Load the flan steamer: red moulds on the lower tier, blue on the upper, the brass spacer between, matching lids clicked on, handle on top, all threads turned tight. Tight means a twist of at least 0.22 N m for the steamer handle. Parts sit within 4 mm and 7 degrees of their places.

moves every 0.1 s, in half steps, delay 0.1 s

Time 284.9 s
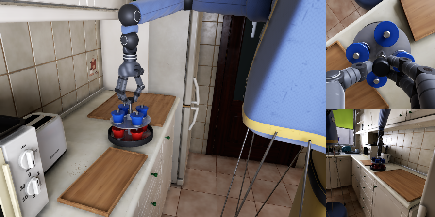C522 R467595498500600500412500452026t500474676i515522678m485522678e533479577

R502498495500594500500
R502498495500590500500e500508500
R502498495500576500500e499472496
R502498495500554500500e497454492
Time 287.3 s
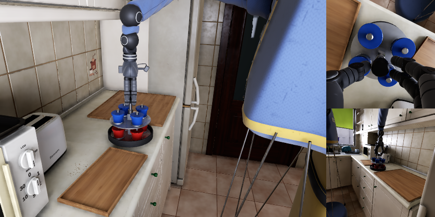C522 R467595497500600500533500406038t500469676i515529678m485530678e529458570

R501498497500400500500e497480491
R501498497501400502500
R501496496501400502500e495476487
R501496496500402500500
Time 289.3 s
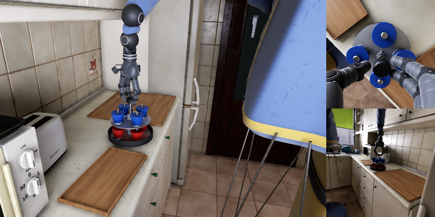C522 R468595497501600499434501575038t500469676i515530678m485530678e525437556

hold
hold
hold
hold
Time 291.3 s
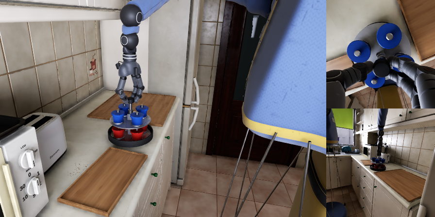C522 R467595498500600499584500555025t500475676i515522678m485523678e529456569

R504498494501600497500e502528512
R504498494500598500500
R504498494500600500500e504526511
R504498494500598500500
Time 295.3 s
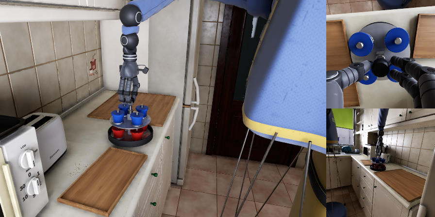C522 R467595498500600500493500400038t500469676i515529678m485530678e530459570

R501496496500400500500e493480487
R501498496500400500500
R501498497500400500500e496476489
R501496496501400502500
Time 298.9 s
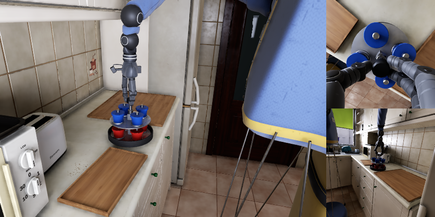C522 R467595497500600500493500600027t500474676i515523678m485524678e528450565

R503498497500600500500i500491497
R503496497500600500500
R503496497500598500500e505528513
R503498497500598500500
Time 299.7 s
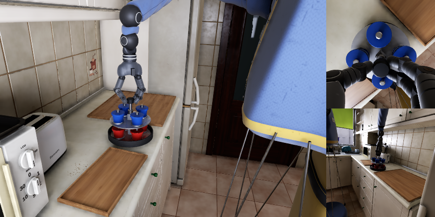C522 R467595498500600500598500520026t500474676i515522677m485523678e530460571

R502498495499600498500e504528511
R502498495499598498500
R502498495500594500500e502520506
R502498495502592499500e501504504
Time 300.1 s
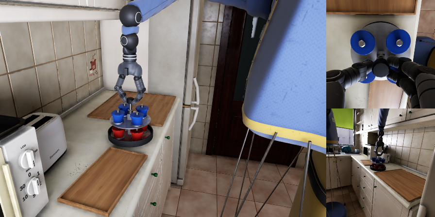C522 R467595498500600500588500452025t500474676i515521677m485522678e531465573

R502498495500594500500
R502498493500598500500e502516506
R502498495500600500500
R501498496499600498500
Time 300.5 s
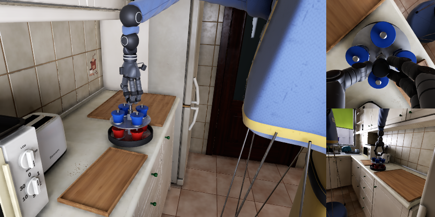C522 R467595498500600500536500407026t500474676i515521677m485522678e531467574

R501498496499600498500e503526508
R501498496500600500500
R501498496500600500500e505520507
R501498496500600500500
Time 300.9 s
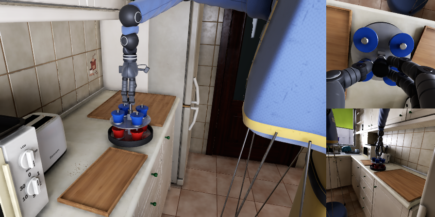C522 R467595498500600500466500406025t500474676i515521677m485522678e532471575

R501498496500600500500
R501498497500600500500e505522507
R501498497500598500500
R503498497500598500500
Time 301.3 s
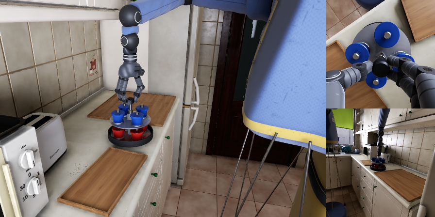C522 R467595497500600500412500452026t500474676i515521677m485522678e532475576

R503498497500598500500e504524505
R501498497500590500500e503502503
R501498497500576500500e498476494
R503498497500552500500
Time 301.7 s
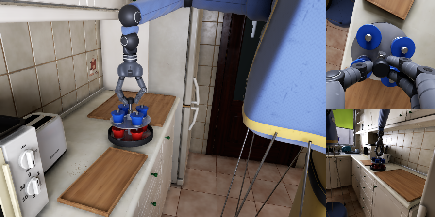C522 R467595497500600500401500513025t500474676i515521677m485523678e532476576

R503498497500526500500
hold
hold
Rt500509497i500494498m500493498
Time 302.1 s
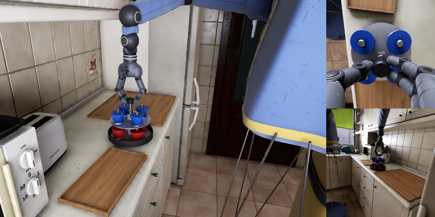C522 R467595497500600499403500525025t500474676i515522677m485523678e532475576

R501498497502494499500t500504499i500498499m500497499
R502498499502476499500t500499500i500501500m500501500
R502498499500454500500t500498500i500502500m500502500e503492501
R502498499500430500500t500497500i500503500m500503500
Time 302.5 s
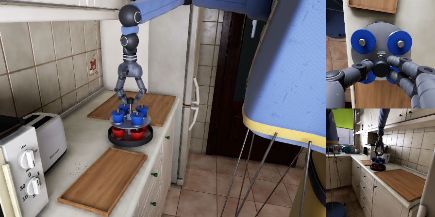C522 R467595497500600500401500514028t500473676i515523678m485524678e532474576

R501496497500412500500t500496500i500504500m500504500e499482496
R501498496500404500500
R501496496500402500500t500499500i500503500m500504500e498480494
R501496497500400500500i500502500
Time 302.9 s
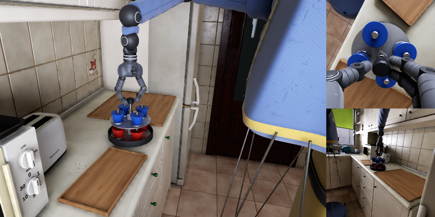C522 R468596498500600500412500453036t500469676i515527678m485528678e531470574

R499496498500400500500t500500501i500502500e501480497
R501498497500400500500t500499500
R501498497500402500500e497480492
R501496496500402500500
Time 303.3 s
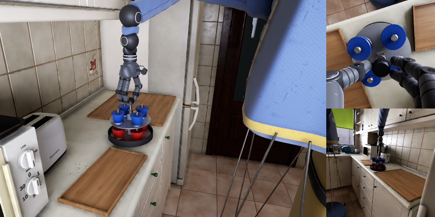C522 R468596498501600500465500406038t500469677i515529678m485530678e531465573

R499496496500400500500e498480494
R499498496501400502500
R499496498501402502500e497478491
R501498497500402500500
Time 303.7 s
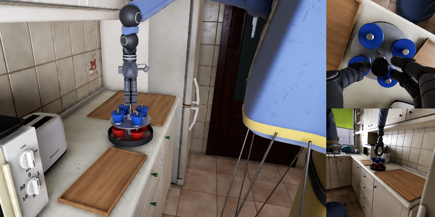C522 R467595498500600500535500406039t500469676i515529678m485530678e530460571

R501496496500402500500e497478491
R501498496500402500500
R501496496500400500500e496478489
R503498497500398500500
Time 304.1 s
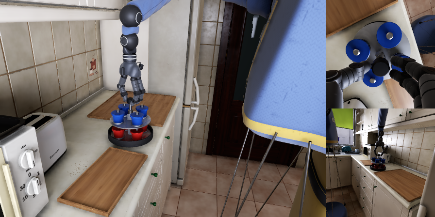C522 R467595497501600500588499452039t500469676i515529678m485530678e529455568

R501496496501398502500e495476487
R501498497501398502500
R501496496500396500500e495476485
R503498497500396500500
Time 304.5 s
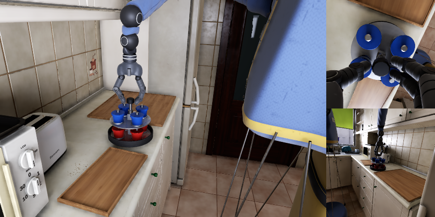C522 R467596497500600500597500524039t500469676i515529678m485530678e527450565

R501496496500396500500e495476485
R502496495500398500500
R501496496500398500500e493474481
R503498497500396500500
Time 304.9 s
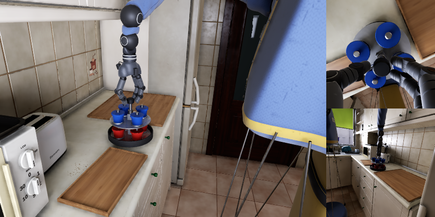C522 R467595497501600500555500584039t500469676i515529678m485530678e526444561

R501496497500396500500
R501496496500398500500e493476481
R503498497500398500500
R503496497500402500500
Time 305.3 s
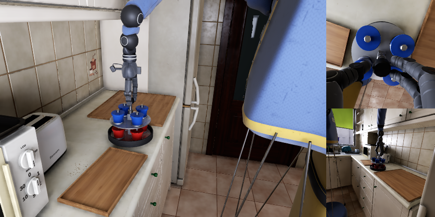C522 R467595497501600500483500599039t500469676i515529678m485530678e525438556

R503498497500418500500e503508508
R501498497500438500500e508532529
R502500499500466500500
hold
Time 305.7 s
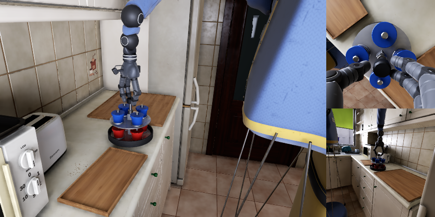C522 R468595497501600500435501576039t500469676i515529678m485530678e526441559

hold
hold
hold
Rm500498499
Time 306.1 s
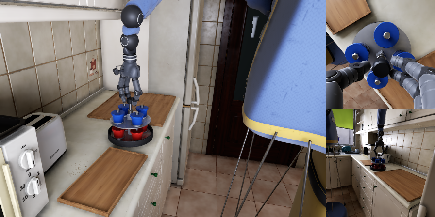C522 R467595497501600500434500575039t500469676i515529678m485530678e525440558

Rt500505500i500496500m500494499
Rm500495500
Ri500496500m500496500
R501496497500504500500t500505500i500496500m500496500e504514511
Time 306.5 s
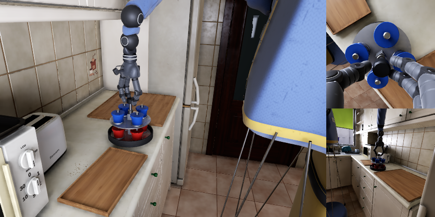C522 R468596497501600500434500575030t500473676i515526678m485525678e525440558

R501496496500524500500t500505500i500496500m500495500e511542532
R501498497500546500500t500499500i500496500m500500501e511554537
R501500497500572500500t500501499i500501500m500499499
R501500497500592500500t500505498i500498499m500495498
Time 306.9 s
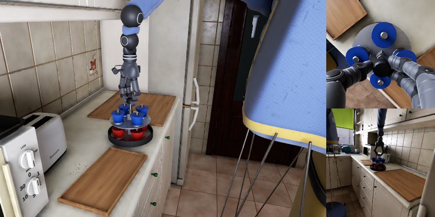C522 R467595497501600500452501588028t500473677i515523678m485525679e527448564

R501498496500600500500t500511497i500496499m500492498
R501498497500600500500t500513496i500492498m500490497e505528515
R501496497502600499500i500492498
R501496497502600499500
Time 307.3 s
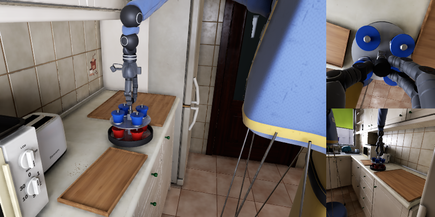C522 R467595497500600500530500595026t500475676i515523678m485524678e528454567

R501498497500600500500e505530515
R504498499500600500500
R504498499500600500500
R503498497500598500500e504528511
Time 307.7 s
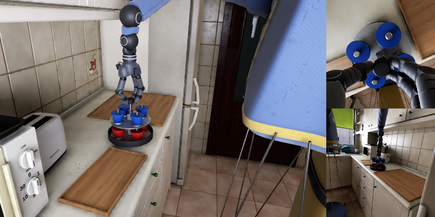C522 R467596497500600500581500559026t500475676i515523678m485523678e530459570

R503498497500598500500
R503498497500600500500
R503498497499600498500e503526509
R503498497499596498500
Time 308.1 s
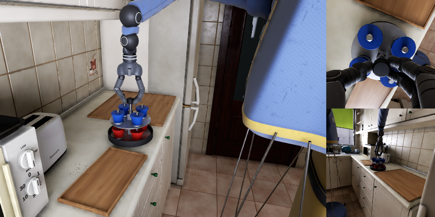C522 R467596498500600499599500483026t500475676i515523678m485523678e531464572

R503498497500594500500e501506502
R505498496500594500500
R504498494499594498500e501514504
R502498495499596498500
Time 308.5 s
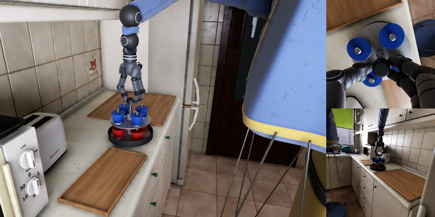C522 R467596498500600500572500430026t500475676i515522678m485523678e531466573

R502498495500598500500
R504498494500600500500e506524511
R504498494500600500500
R502498495499600498500
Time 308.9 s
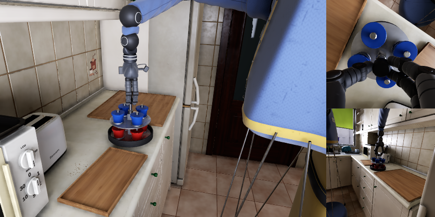C522 R467596498500600500500500400026t500475676i515522678m485523678e531470575

R502498495499600498500e505522509
R502498495500600500500
R502498495500600500500
R502498495500600500500e505522507
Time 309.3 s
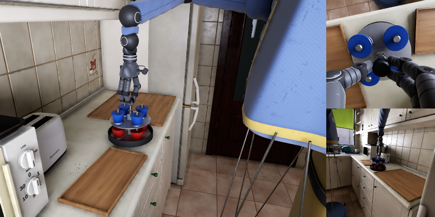C522 R467596498500600500441500419026t500475676i515522678m485523678e532475576

R502498495500598500500
R502498495500598500500
R502498495500598500500e504520505
R501498496500592500500e500506500
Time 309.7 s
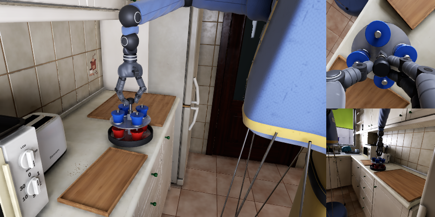C522 R468596498500600500403500477026t500475676i515523678m485523678e533478577

R501498496500576500500e499476496
R501498496500552500500e497462492
R501496496500526500500
hold
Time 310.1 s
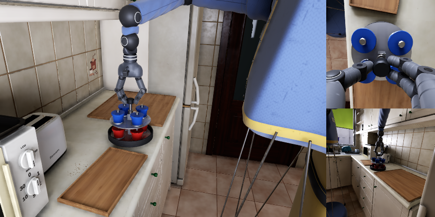C522 R468596497501600500403501526026t500475676i515523678m485523678e532473575

hold
Rt500510497i500494498m500493498
R501498497500494500500t500504499i500498499m500497499
R501498497500476500500t500499500i500501500m500501500
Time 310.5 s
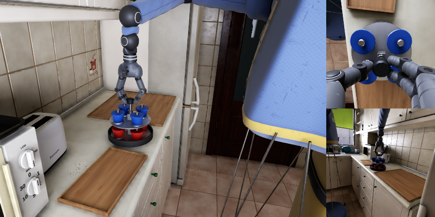C522 R468596497501600499403501525026t500475676i515523678m485523678e532473575

R501498497500454500500t500498500i500502500m500502500e499492498
R501498497501428502500t500497500i500503500m500503500
R501496497501408502500t500496500i500504500m500504500e497480492
R501496497500400500500
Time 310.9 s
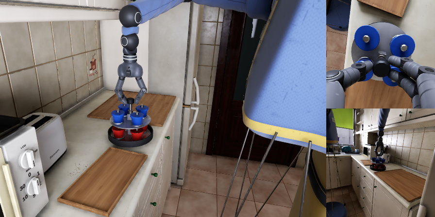C522 R468596497500600500403500478033t500471677i515526678m485527678e531470575

R499496498500400500500i500503500m500503500
R499498498500402500500e499486496
R501498497500402500500
R501496496500400500500e497474492
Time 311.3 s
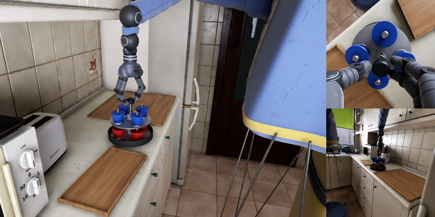C522 R467596498501600499442500419037t500469677i515529678m485529678e531466573

R501496496501400502500
R501496496501400502500
R501498497500400500500e497480492
R499498498500402500500
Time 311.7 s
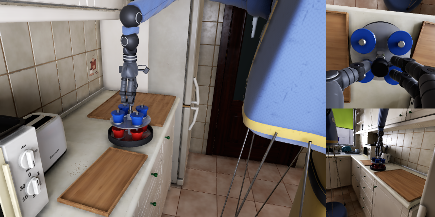C522 R467596497500600499510499401038t500469677i515529678m485529678e530461571

R499496498500402500500
R501496497501400502500e496478489
R501496496501400502500
R501498496500400500500
